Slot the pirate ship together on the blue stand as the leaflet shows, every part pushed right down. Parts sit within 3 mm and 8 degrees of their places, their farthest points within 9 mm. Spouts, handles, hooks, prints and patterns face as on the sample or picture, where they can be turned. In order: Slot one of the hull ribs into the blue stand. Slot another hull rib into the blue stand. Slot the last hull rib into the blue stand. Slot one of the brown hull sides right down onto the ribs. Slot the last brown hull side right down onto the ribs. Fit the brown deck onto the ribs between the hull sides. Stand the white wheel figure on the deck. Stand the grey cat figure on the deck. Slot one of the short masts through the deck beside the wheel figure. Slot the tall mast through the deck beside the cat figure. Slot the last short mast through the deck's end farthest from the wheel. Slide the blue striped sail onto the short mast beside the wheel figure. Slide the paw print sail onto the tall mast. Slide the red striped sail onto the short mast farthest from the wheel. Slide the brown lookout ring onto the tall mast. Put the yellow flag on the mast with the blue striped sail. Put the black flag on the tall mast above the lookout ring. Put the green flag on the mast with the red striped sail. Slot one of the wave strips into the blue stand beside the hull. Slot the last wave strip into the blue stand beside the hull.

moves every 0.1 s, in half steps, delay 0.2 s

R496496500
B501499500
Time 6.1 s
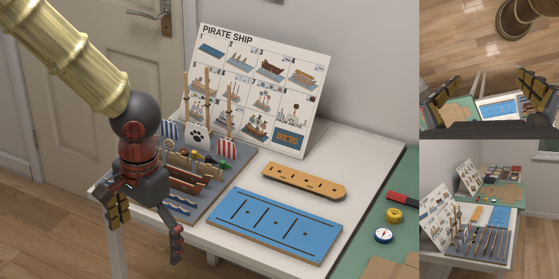C537 R468727473500600500425500567132e395583471

B505498500
B510496500
B515493500
B520490500
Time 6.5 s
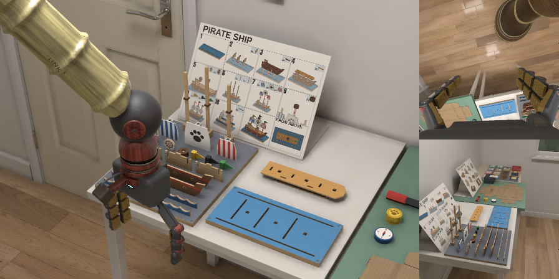C537 R469727473500600500425500567132e396583471

B524488500
B529487500
B532485500
B536483500
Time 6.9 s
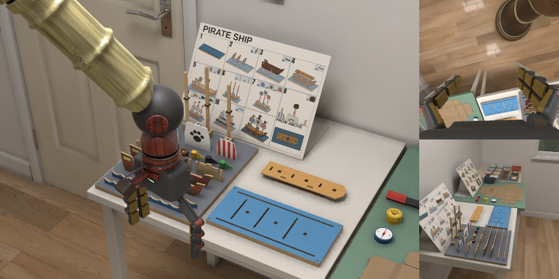C537 R478727477500600500425500567132e404583474

B538482500
B541481500
B543480500
B544479500
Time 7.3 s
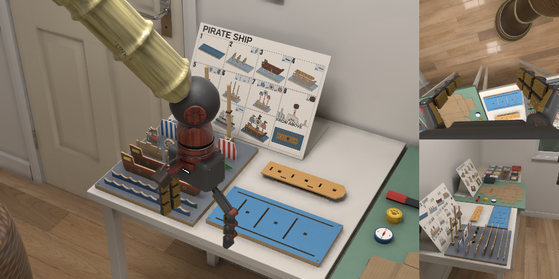C537 R493727484500600500425500567132e419583480

B544479500
B544479500
B544480500
R496496500 B542480500
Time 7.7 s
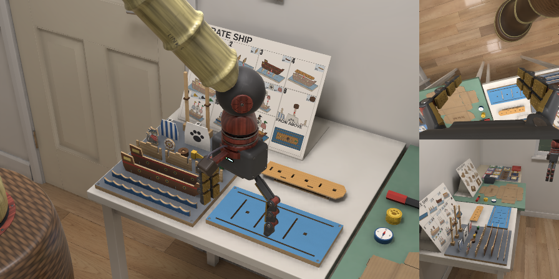C537 R512727491500600500425500567132e437583488

B540481500
B538482500
B535484500
B531485500
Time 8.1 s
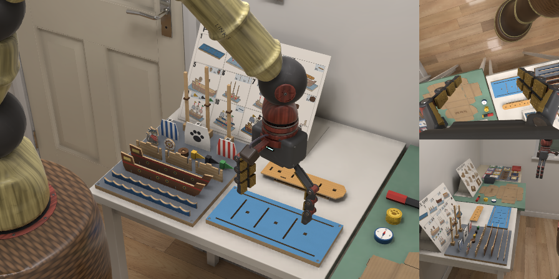C537 R529727499500600500425500567132e454583495

B527487500
B523489500
B519492500
B514494500
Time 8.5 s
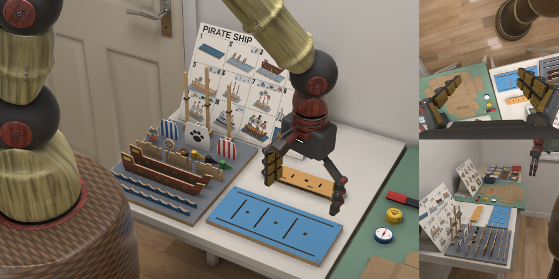C537 R542727504500600500425500567132e468582501

B509496500
hold
hold
hold
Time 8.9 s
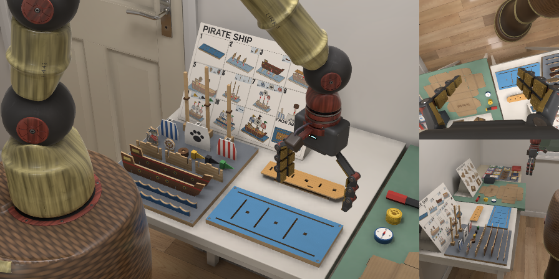C537 R547727506500600500425500567132e474582504

hold
hold
hold
R493490507
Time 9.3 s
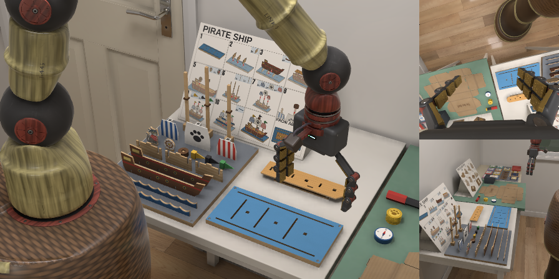C537 R547727506500600500425500567132e474583504

R487482515500502500460
R477490534500512500460
R467508556500522500460
R460528577500530500500
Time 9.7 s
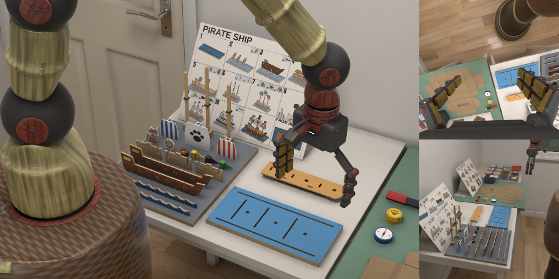C537 R546725508500600500426500568132e473582504

R457538589500532500500
R452546592502532500460
R450546590502532500460
R450544590502534500460
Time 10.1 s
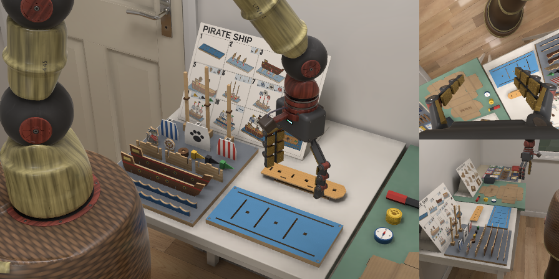C537 R538732524500600499443501582118e472582511

R449546590502534500460
R450546592502532498460
R450546592502532500460
R450546594502534500460
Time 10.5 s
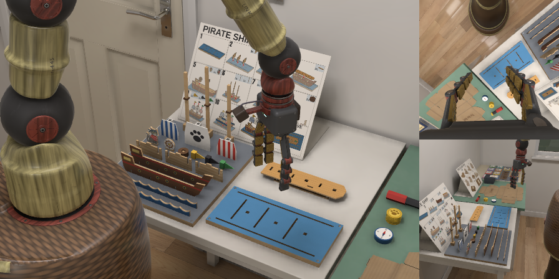C537 R529742543500600499464501593082e473586521

R450546594502534500460
R450546592504534500460
R452546592504534500466
R452546590502534500500
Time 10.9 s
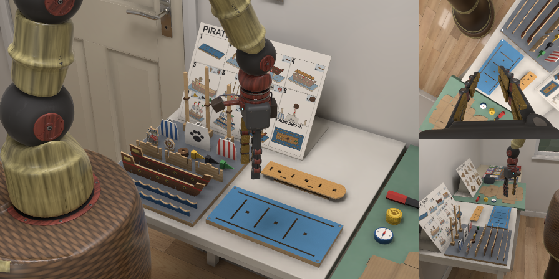C537 R519752563500600498487502599046e474592534

R452546590502532500500
R452546592502532500500
R452546592502534500500
R452546592502534500500
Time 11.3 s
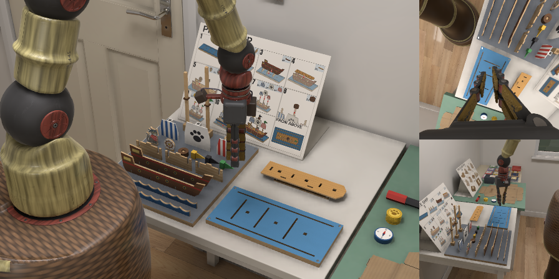C537 R510762582500600499511501599016e474599548

R454546591504534500500
R455546589504534500500
R457546583502534500500
R466550567502526500500
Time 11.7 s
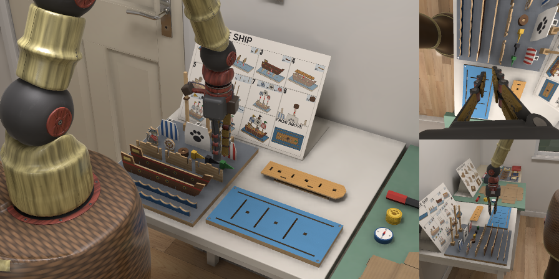C537 R500772601500600499535501594016e471608563

R478552548502516500500
R490544521
R498532506504502500500
R500514496
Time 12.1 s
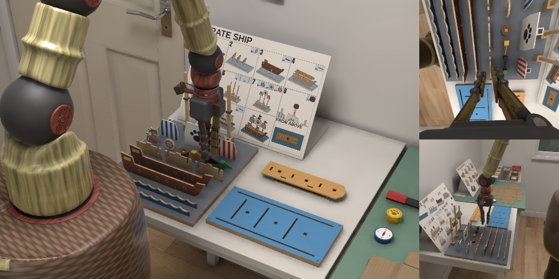C537 R493783615500600498550501587016e468619575

R500502496
R500496498
hold
hold
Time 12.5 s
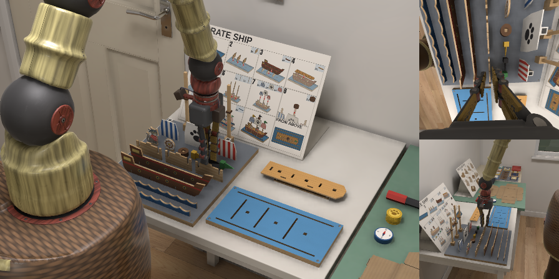C537 R493787614500600500550500586016e469622577

hold
R502494496
hold
R500494496
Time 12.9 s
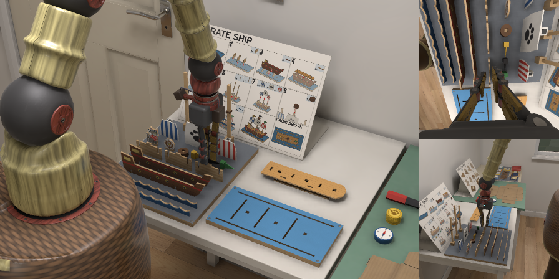C537 R493787615500600500550500587016e469623577

hold
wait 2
R502508496
R504520496
R504540496500500498500
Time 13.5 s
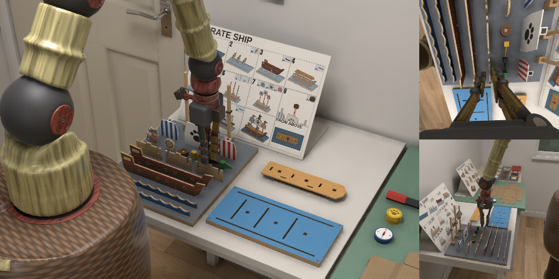C537 R493786614500600500550500587016e469622577

R504548498
R500544496
R500528496
R500512496
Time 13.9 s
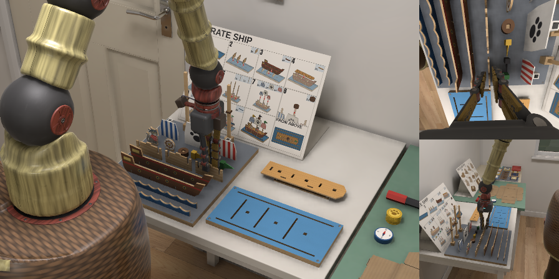C537 R494794614500600500550500587016e471629579

hold
hold
R498496496500500500484
hold
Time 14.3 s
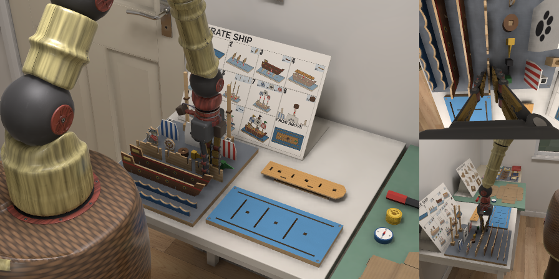C537 R494798614501600500550500587016e472632580

hold
hold
hold
hold
